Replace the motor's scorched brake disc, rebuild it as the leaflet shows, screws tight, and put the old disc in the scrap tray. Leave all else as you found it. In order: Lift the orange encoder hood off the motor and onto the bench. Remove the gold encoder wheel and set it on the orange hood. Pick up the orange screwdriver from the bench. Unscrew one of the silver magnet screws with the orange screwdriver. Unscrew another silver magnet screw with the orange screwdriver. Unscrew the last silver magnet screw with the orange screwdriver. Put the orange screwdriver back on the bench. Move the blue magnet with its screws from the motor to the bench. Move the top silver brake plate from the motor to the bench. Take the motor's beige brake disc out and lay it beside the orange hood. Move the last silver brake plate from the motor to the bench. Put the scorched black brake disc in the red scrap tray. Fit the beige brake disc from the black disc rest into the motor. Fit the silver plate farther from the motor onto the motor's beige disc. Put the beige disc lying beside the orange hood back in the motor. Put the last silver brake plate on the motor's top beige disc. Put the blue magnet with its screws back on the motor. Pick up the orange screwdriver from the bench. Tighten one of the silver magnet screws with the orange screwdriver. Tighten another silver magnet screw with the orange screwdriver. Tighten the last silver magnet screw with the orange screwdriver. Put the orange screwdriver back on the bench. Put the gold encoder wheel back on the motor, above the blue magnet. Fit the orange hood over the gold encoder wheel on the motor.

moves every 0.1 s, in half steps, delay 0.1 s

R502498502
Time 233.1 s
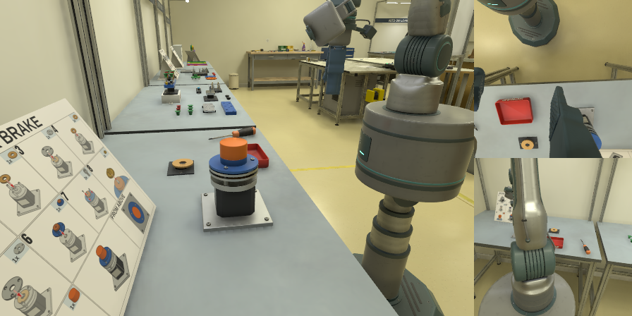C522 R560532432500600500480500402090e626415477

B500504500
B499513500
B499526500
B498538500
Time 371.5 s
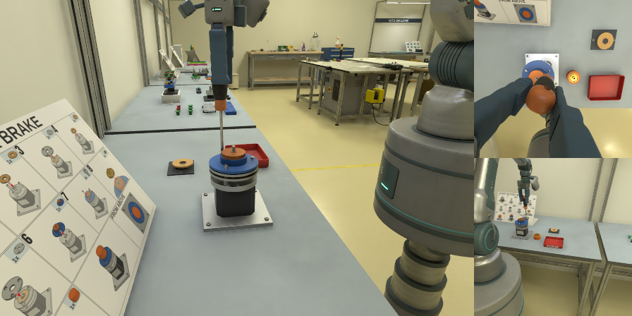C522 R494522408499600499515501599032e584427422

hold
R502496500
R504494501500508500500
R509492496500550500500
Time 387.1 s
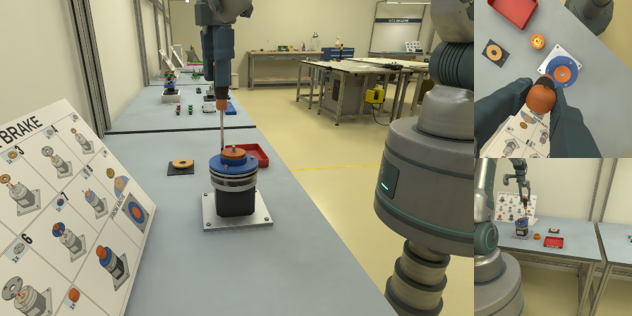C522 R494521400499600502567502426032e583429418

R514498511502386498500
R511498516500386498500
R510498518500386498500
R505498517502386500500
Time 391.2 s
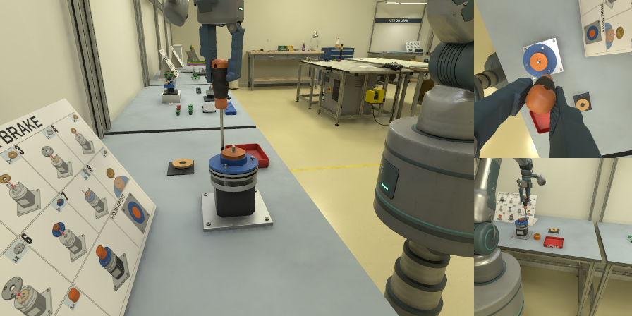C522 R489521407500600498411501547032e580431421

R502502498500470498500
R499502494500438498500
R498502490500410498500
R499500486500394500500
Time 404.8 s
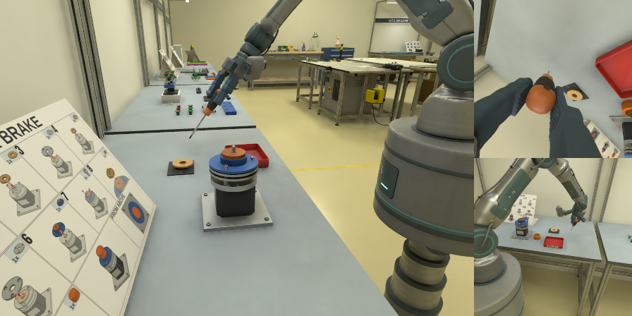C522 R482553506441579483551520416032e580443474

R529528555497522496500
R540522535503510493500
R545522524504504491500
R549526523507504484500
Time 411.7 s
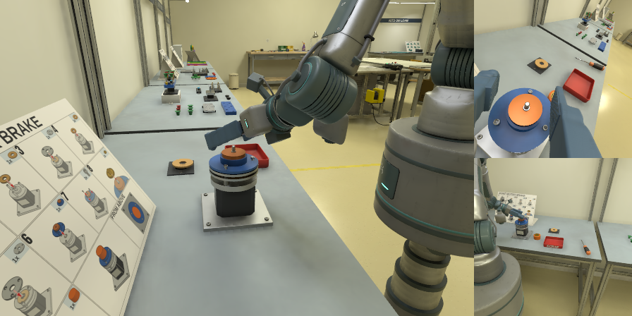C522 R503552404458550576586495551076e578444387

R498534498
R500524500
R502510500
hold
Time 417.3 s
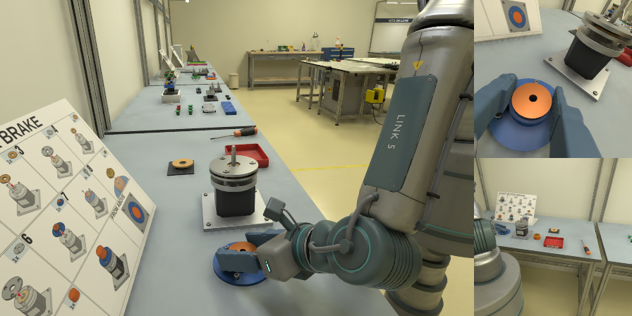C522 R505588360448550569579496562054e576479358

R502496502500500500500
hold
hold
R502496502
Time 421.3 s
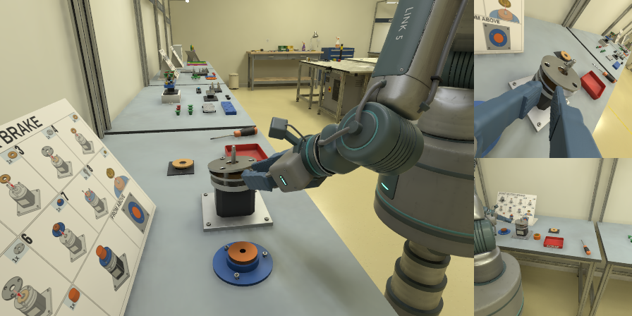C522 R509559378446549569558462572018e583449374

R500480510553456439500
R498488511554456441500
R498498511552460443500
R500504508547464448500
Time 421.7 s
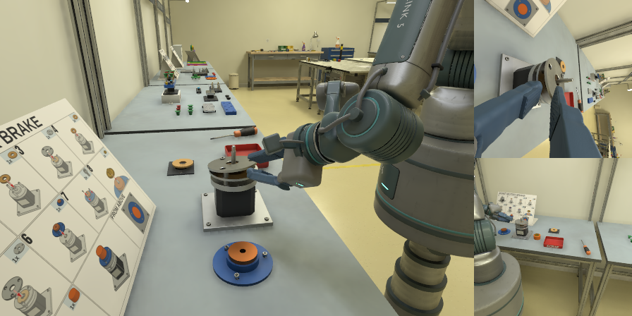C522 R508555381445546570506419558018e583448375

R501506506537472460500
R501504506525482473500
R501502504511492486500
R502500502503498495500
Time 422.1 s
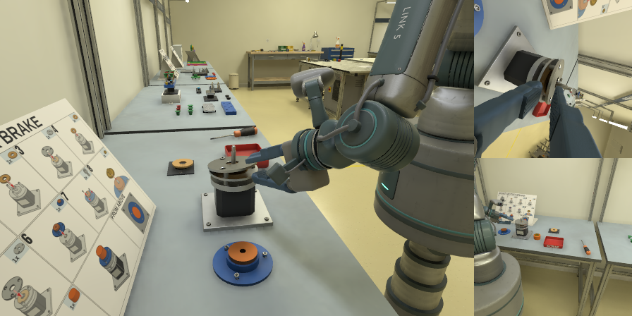C522 R508557382445544571474410535018e582450374

hold
hold
R502496502
hold
R501498504
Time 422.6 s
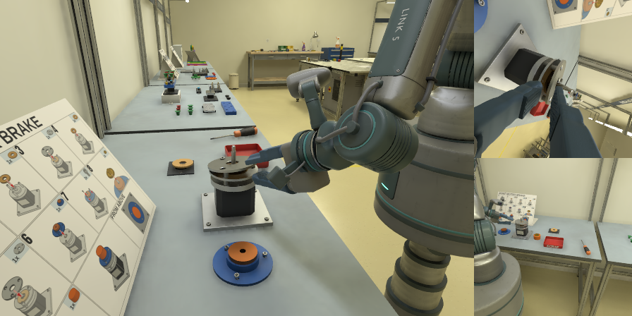C522 R508557382445544571473410535018e582450374

R496500513
R490504522
R485506525
R485508525
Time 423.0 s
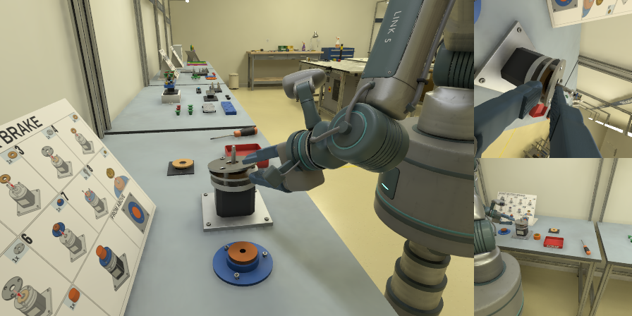C522 R505559385445544571473410535018e580451375

R488504521
R491498516
R496494511
R499490506500498502500
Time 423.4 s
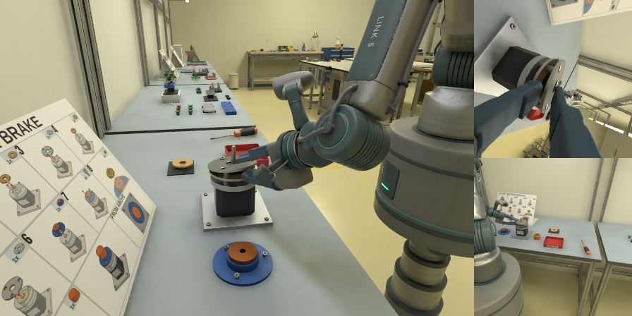C522 R503559389445544571473410535018e578451377

R502486502505498505500
R502484502510500508500
R500486502517500515500
R499488504526500519500
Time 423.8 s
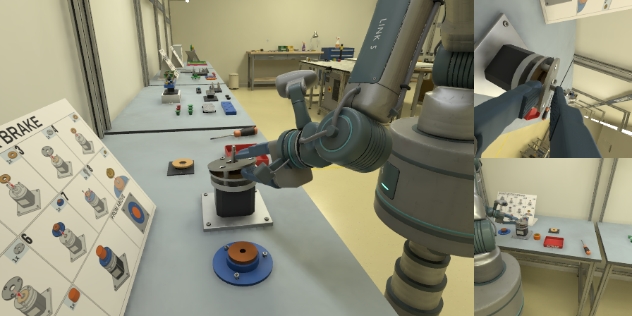C522 R503557389442535574478406528019e578453375

R497492507529500521500
R498494509524500520500
R499496506515500513500
hold
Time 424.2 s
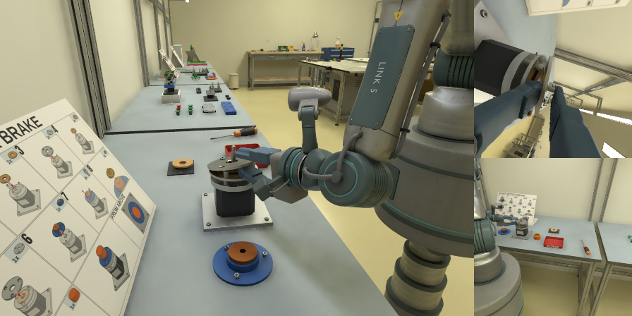C522 R502556390439515578491401512019e574463370

hold
hold
R503508504500500500481
R503516504
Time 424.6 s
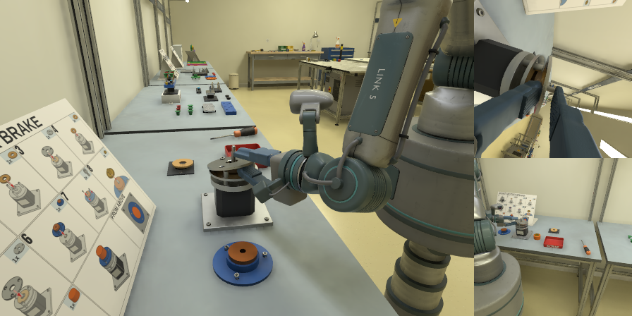C522 R502557390439514578491401511019e574463369

R502512502502500502500
R502504502503500504500
R504496499507500505500
R504492499510498508500
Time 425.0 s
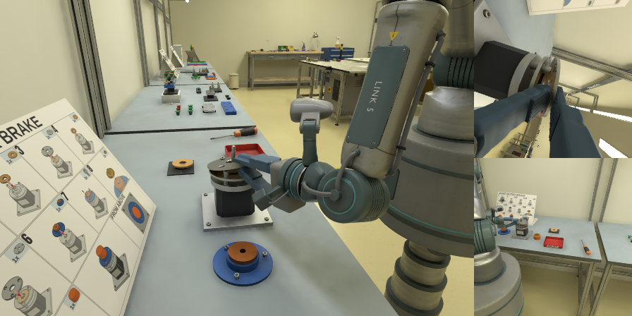C522 R502559390439511579493401508006e573467368

R504490499512498510500
R504490499513500512500
R504486499510500508500
R504480499507500505500
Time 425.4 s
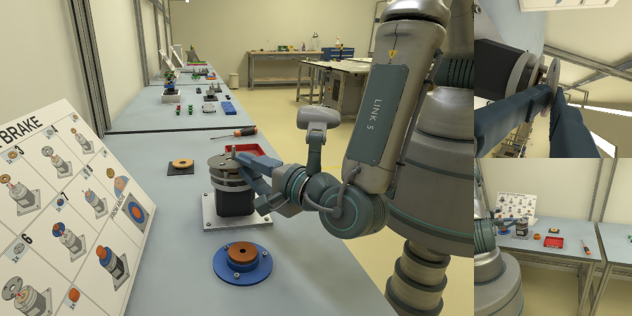C522 R502558389438500579500400500006e572471366

R504464501
R504448501502500502500
R512436489500496502500
R527438472501490504500
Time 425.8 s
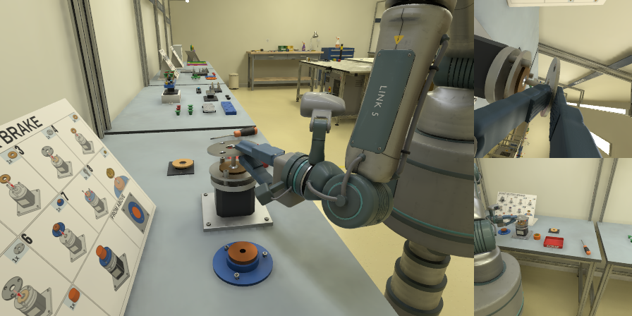C522 R503548388437499578501400499006e575464368

R553468449503480504500
R574506432502470502500
R586528430502466502500
R588538438502468502500
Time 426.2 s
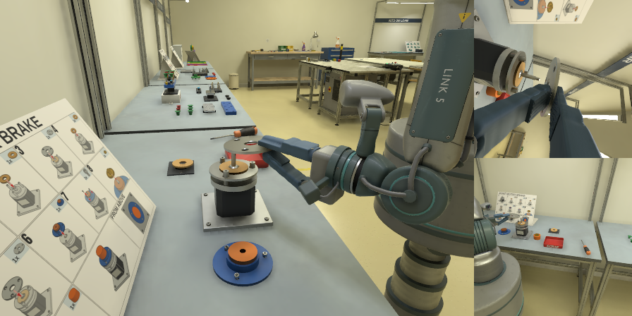C522 R518547375423497563502400499006e588460360

R588548448502468500500
R589558456500468500500
R589564464500468500500
R586570473500470498500
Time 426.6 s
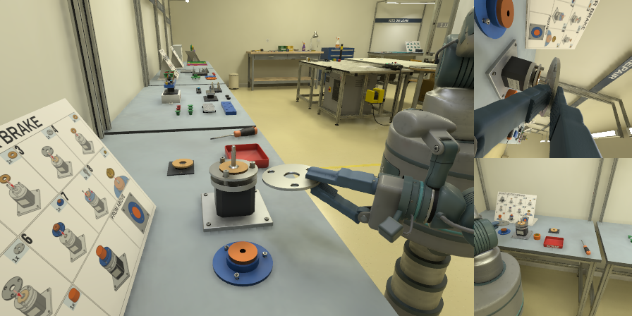C522 R537560364409497542503400499006e601468347

R582578482499472496500
R577582487500474498500
R562586492500478498500
R544584497500484498500
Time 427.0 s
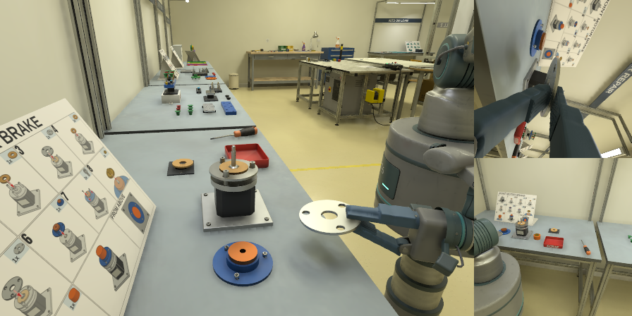C522 R553578360403499523501400500006e614484336

R523568502
R507550503
R501532504
R500520502
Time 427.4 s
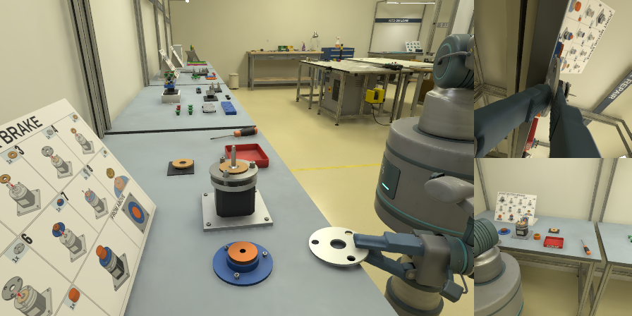C522 R556591360402500520500400500005e616497332

R502508502
hold
hold
R500500502
hold
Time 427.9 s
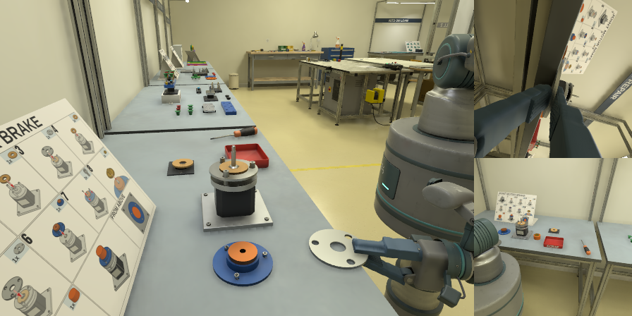C522 R556592360402500520500400500005e616499332

hold
hold
R500496502500500502500
hold
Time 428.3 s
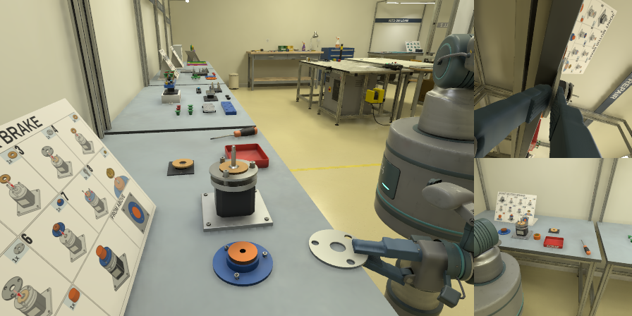C522 R556592360402500520501400501005e616499332

hold
R502496502500500500500
R502498502500500500540
R502498502500500500540
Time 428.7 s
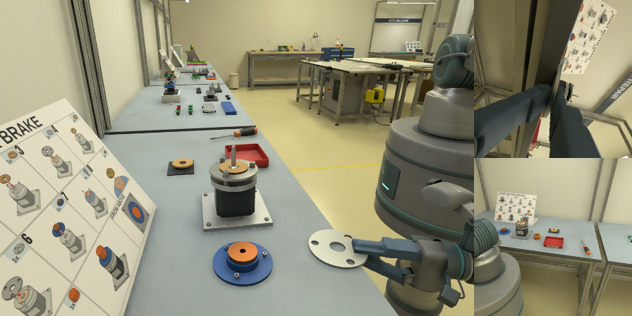C522 R556592360402500520500400501005e616499332

R502498502500500500540
R502498502500500500540
R500498502500500502540
R500498502500500502529
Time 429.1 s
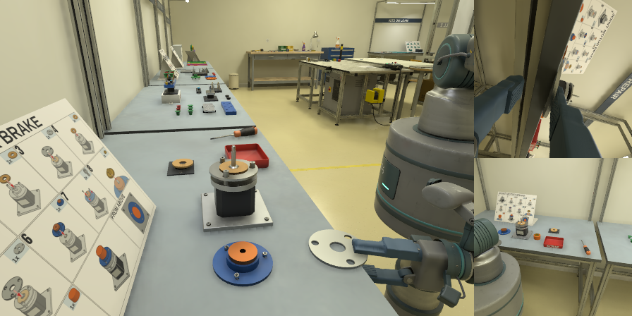C522 R556592360402499520501400501046e616499332

R502498502500500500500
hold
R508496500
R524494497502500498500
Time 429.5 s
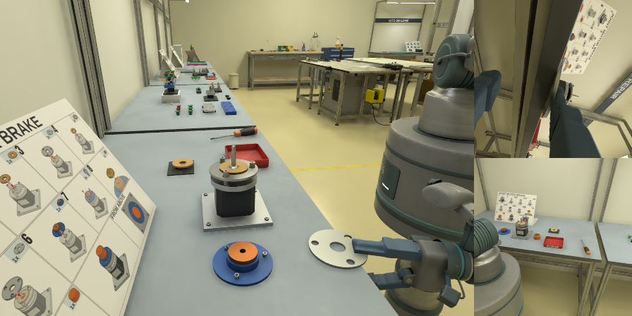C522 R556592360402500520501400501074e616499332

R539486492
R549470490
R547450499498502500500
R535424522496508501500
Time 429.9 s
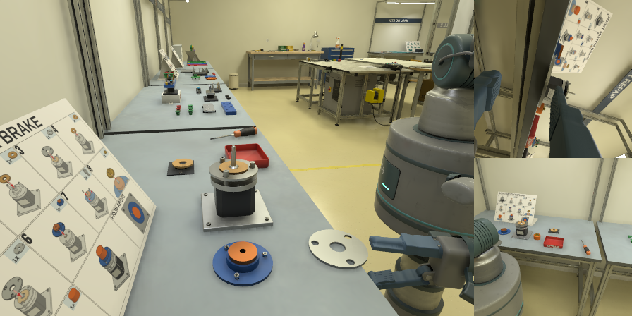C522 R565586359402501520499400500074e627492331

R523408546494518499500
R520404569489528498500
R520410582487538496500
R517416588483546495500
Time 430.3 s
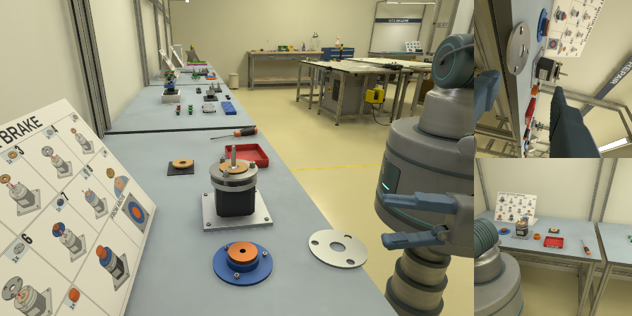C522 R570567372407505537498400508074e630469339

R509426586478552494500
R499444576474556493500
R492462565472558493500
R486476554470558494500
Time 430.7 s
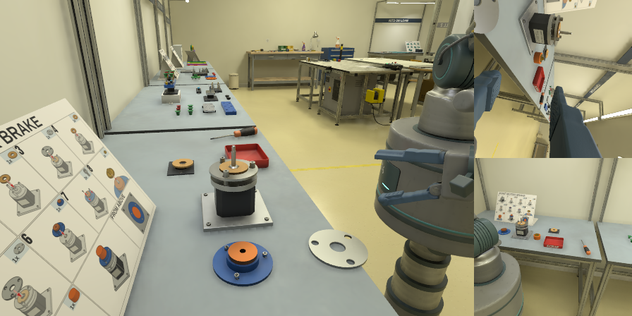C522 R570555388429520568498404527074e619447355

R480484545466556494500
R474488536464554495500
R471488530463552497500
R468486525459550500500
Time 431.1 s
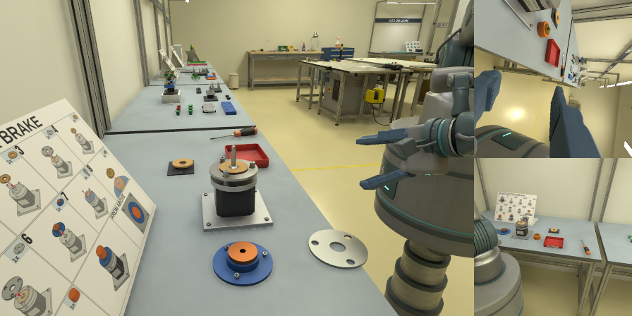C522 R565552396462543582510414550074e607435372

R461484522458550502500
R454480517456550503500
R443476513454548507500
R429472512451548512500
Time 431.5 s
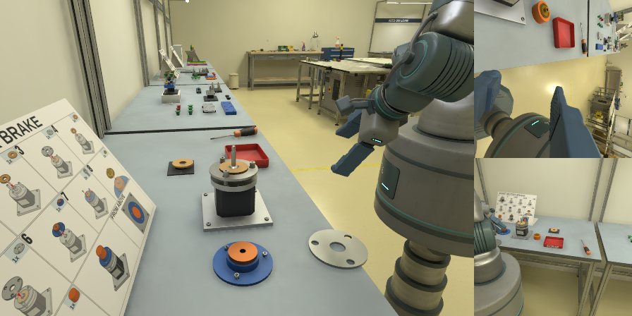C522 R554548399490569572535435567074e601427392

R412476511452546516500
R398482510457540519500
R387492508461534520500
R383504509467528519500
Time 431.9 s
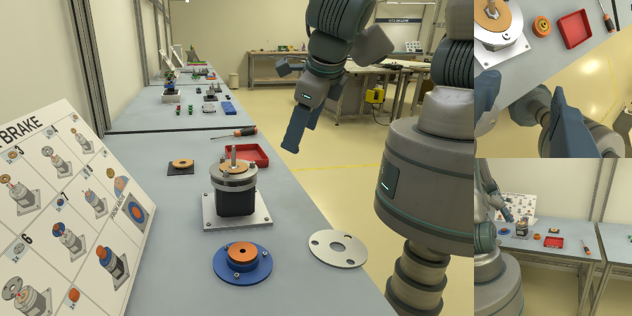C522 R531544401500589546563464569074e595424406

R386516510473524518500
R394524509479518516500
R410524508485514515500
R434522507488510511500
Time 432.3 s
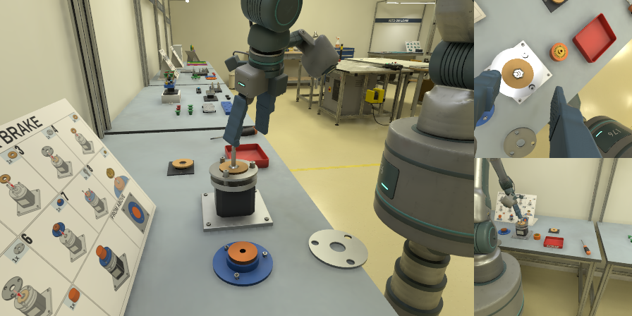C522 R508549403496595531577483562074e583430410

R460514504493504507500
R484508501
hold
R504498501
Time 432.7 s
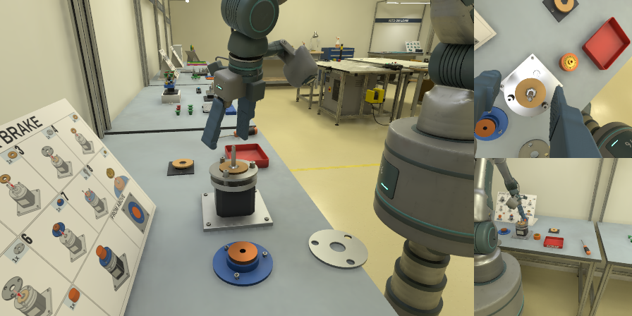C522 R502551404493596528578488561074e580433410

hold
hold
R504520501
R504542501
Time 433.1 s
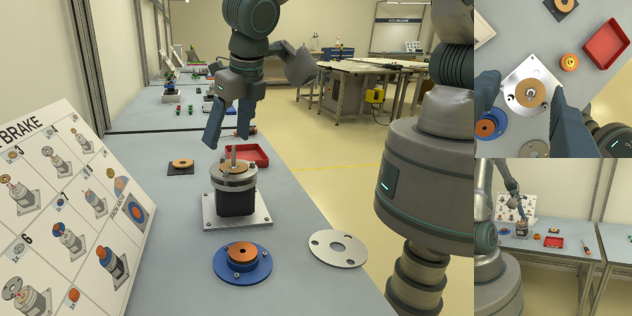C522 R502552404493596528578488561074e579433410

R502552502
R502550502
R504540501
R502526500
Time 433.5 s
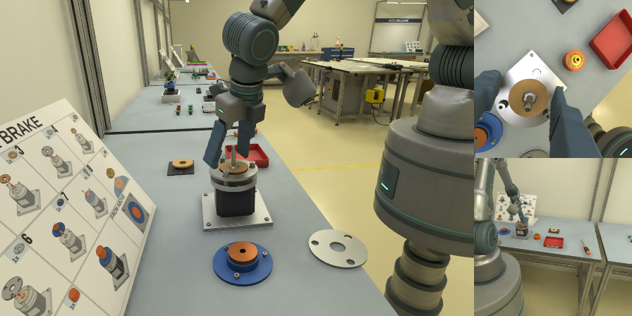C522 R502564404493596528578487561074e574438408

R502512500
hold
hold
R502502502500500500490
R502502502500500500490
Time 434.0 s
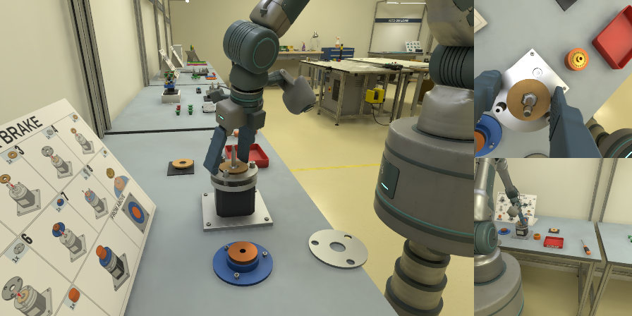C522 R502565404493596528578488561074e573438408

R502502502500500500490
R505502503500500498488
hold
hold
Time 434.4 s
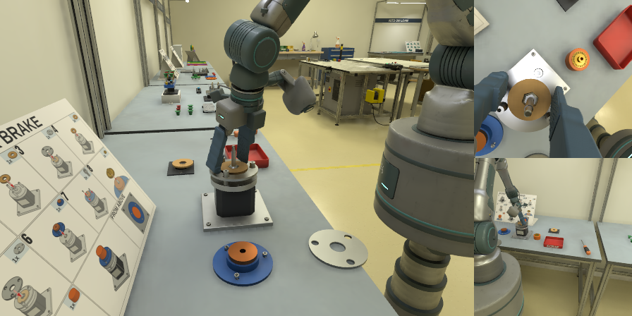C522 R502565403492596527578489561064e574438408

R505504503
hold
R505498503
R503488504
R502474502
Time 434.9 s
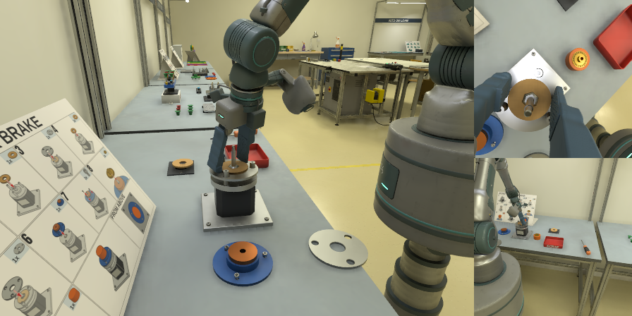C522 R502564404493596527578488561062e574438408

R502458502
R504446501
R502438502
R496434509
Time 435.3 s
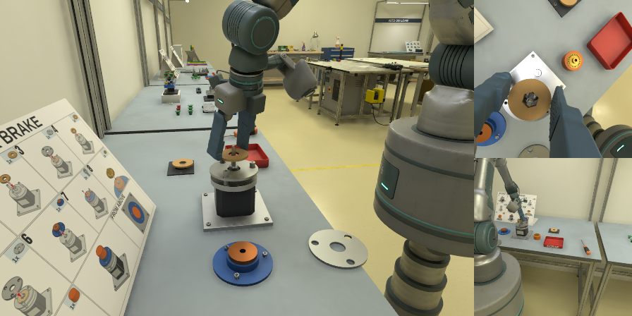C522 R502554403493596527578488561062e579434410

R483430526
R469454551500502500500
R456500578
R453548591502500502500
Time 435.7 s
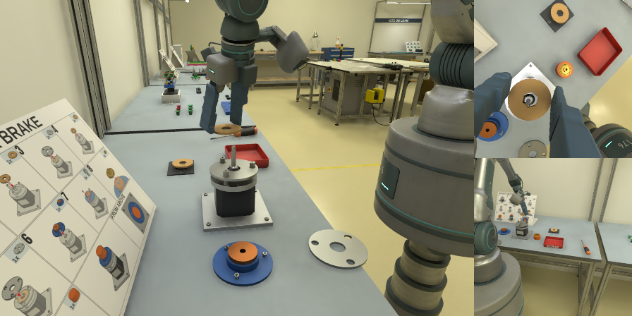C522 R495546414494596527578488561062e578433415

R460574587
R472588577
R483596569500500502500
R488602562
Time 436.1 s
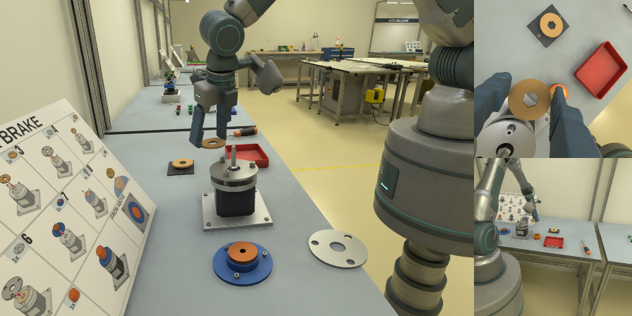C522 R488564431494596528579487561062e566443421

R490606555
R496600540
R500584518
R503562504
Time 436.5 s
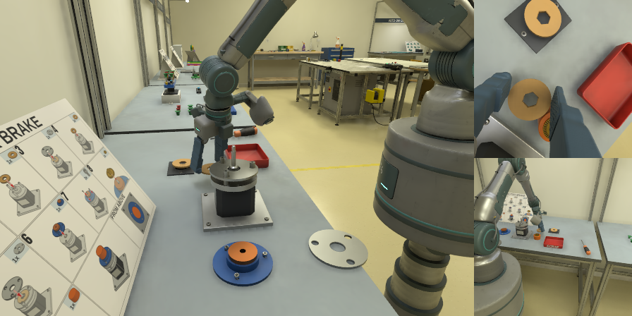C522 R486586440494596528579487561062e556454425

R504540499
R502520500
hold
hold
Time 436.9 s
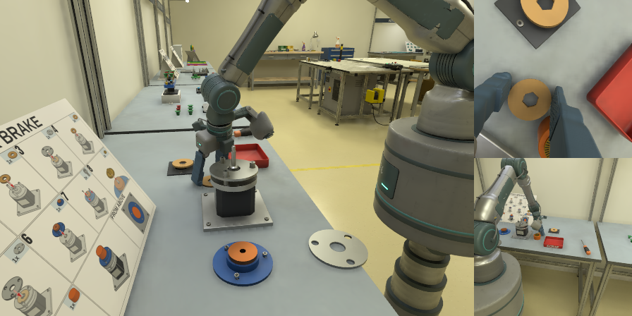C522 R486592439493596528578488561062e554458425

hold
R502498500500500500500
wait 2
R502498502
R502498502500500500511
hold
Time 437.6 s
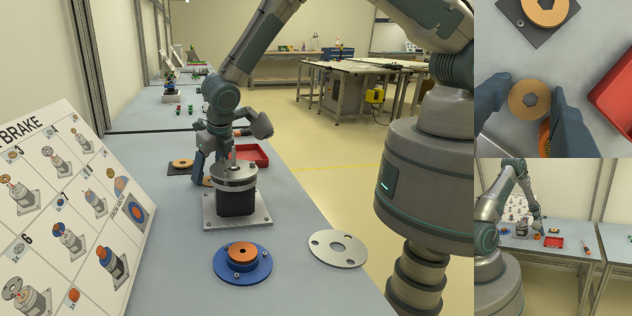C522 R486592439493596527578489561064e554458425

hold
hold
R502490502
R504474501
